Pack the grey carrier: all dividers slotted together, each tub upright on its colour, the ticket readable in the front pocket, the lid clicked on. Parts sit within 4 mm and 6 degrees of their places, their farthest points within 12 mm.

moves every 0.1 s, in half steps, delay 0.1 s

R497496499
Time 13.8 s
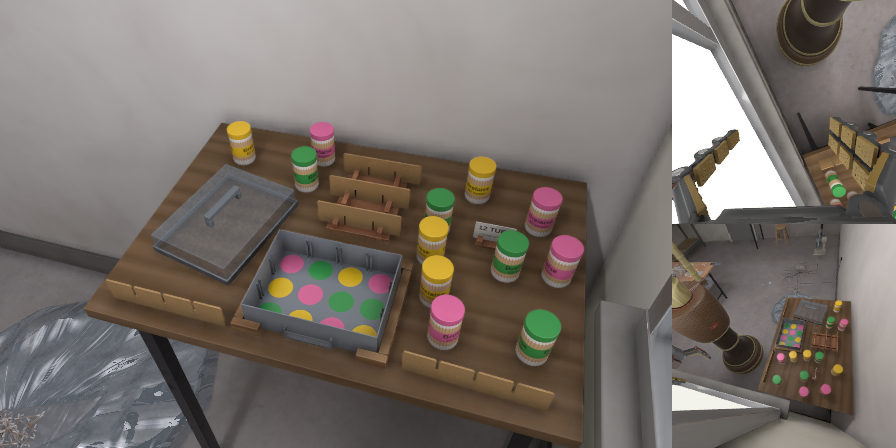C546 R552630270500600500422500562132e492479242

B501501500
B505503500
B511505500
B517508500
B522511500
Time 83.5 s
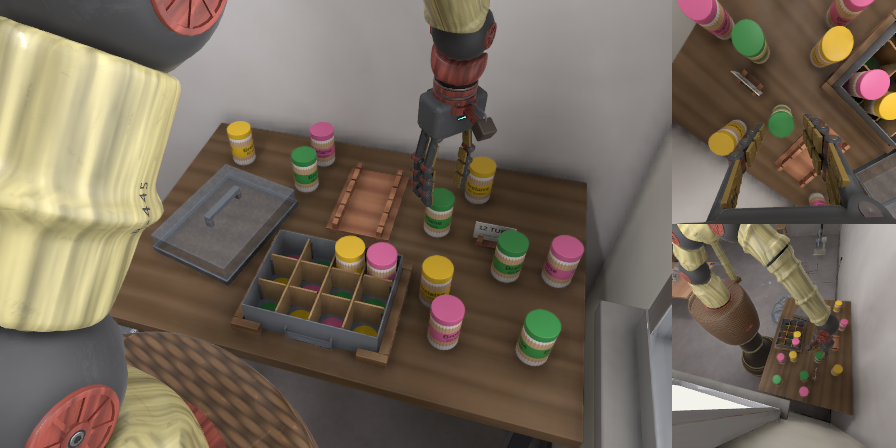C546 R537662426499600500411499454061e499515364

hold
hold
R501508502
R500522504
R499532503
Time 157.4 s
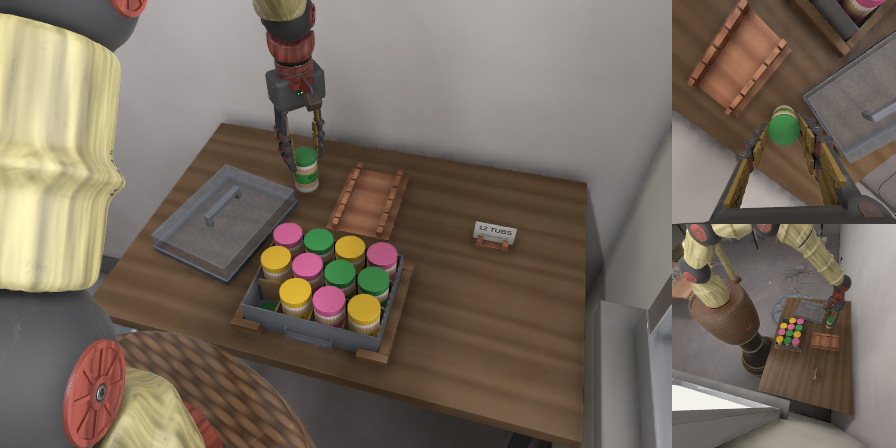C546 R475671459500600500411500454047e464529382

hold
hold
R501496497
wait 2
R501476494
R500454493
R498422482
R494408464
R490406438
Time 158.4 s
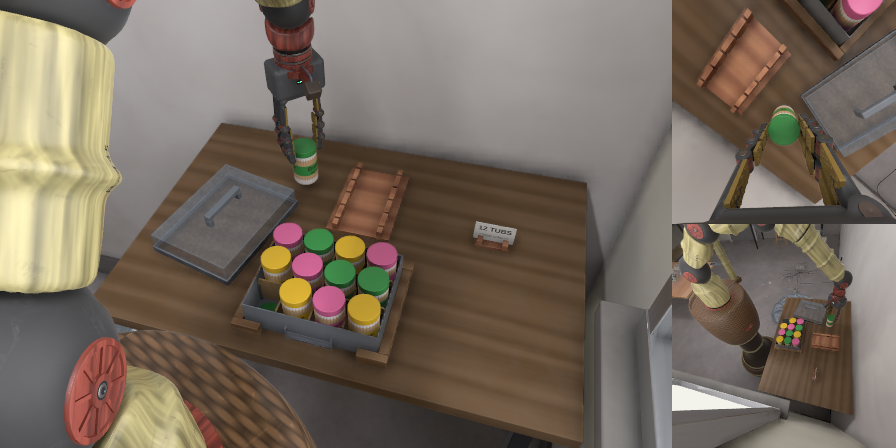C546 R476663458500600500411500454047e464523379

R487420414
R486442396
R484460390
R482478382
R482486382
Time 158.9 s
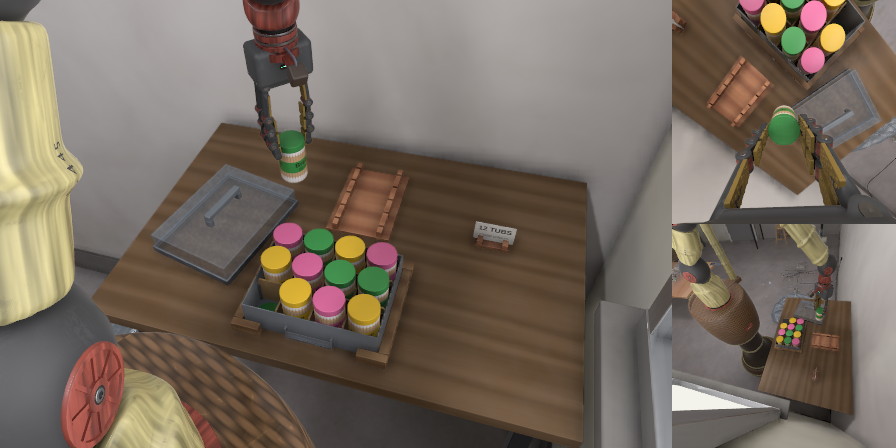C546 R472645436500600501411501454047e462500362

R481492380
R481496380
R482498379
R483500381
R484502386
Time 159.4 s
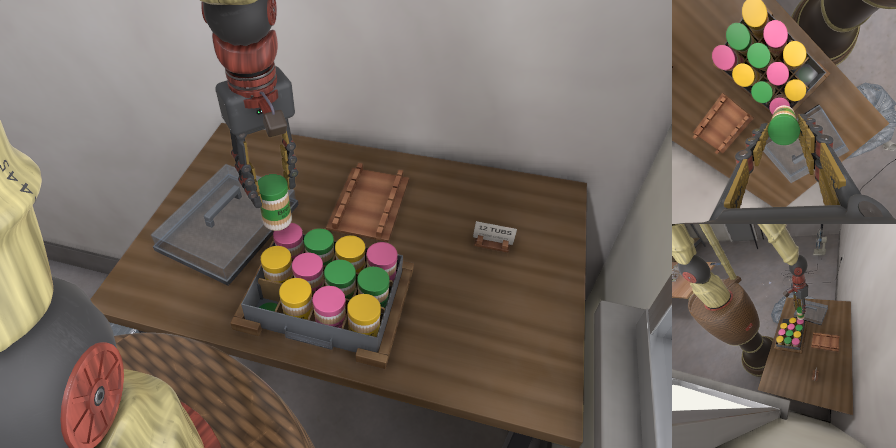C546 R467644405500600501411501454047e459488346

R484504393
R487508417
R492508444
R498506473
R499500491
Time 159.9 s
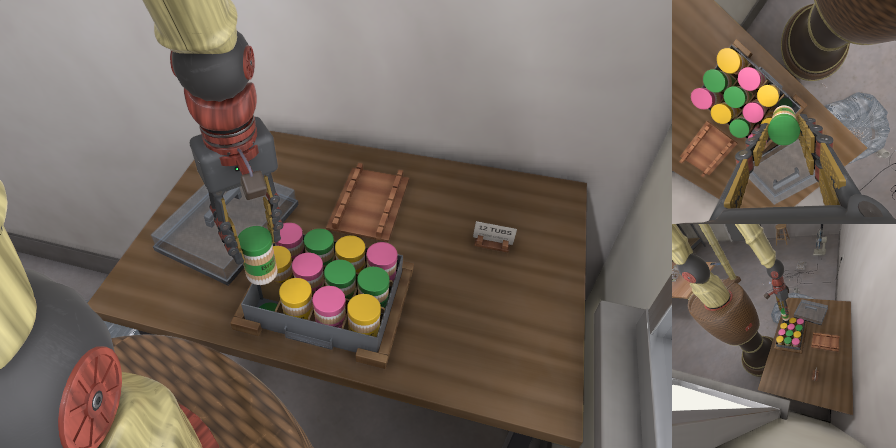C546 R463646381500600501411501454047e457483335

hold
hold
R501512497
R502530499
R502546499
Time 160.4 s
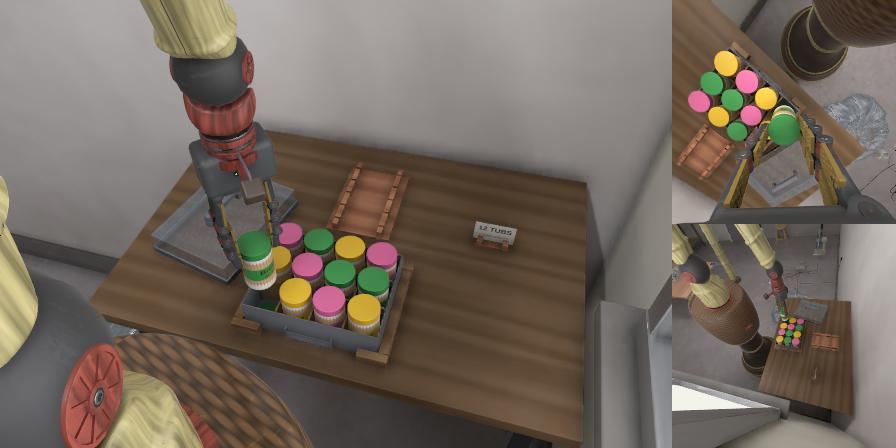C546 R463647381500600500411500454047e457483336

R500550500
R499554498
R500552496
R500550496
R500544496
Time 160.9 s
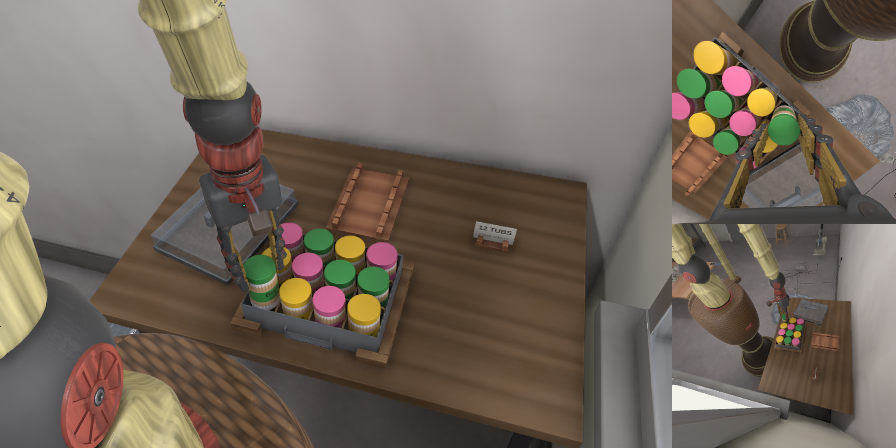C546 R463661381500600500411500454047e458493346

R501532497
R502520499503500501514
R501510497
R501502497500500500500
hold
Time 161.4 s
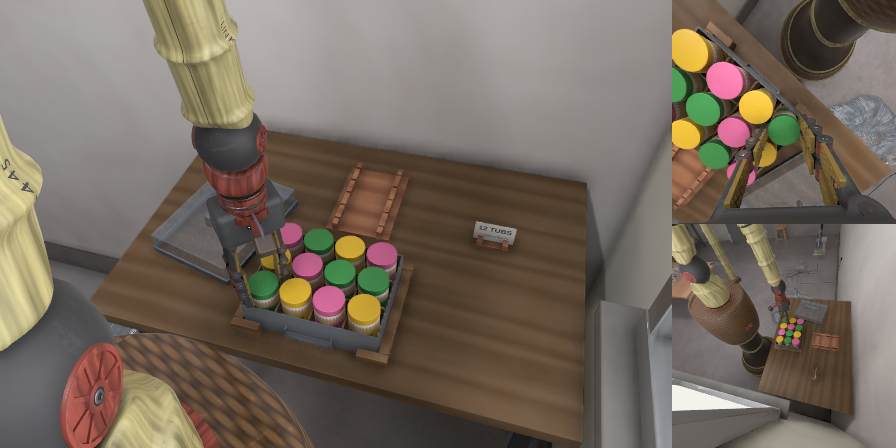C546 R463670381500600500411500454047e459500351

hold
hold
hold
hold
R500478496
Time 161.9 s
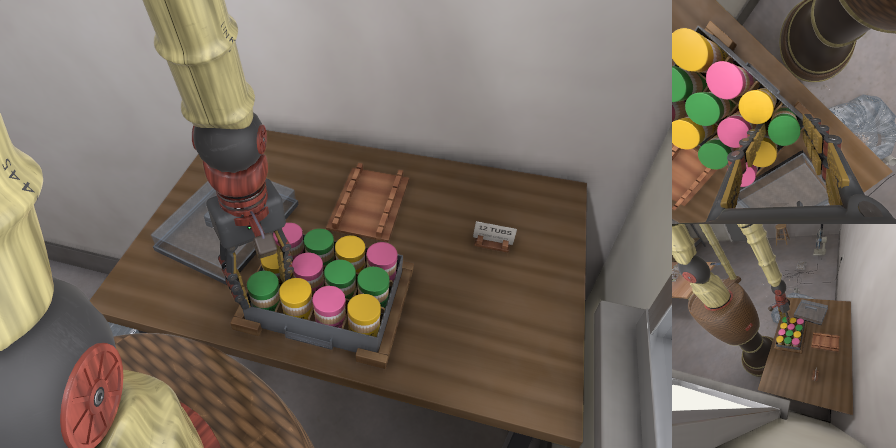C546 R463670381500600500411500454061e459500352

R501462497
R503458498
R509466499500498500500
R532476511500492500500
R556488519500486500500
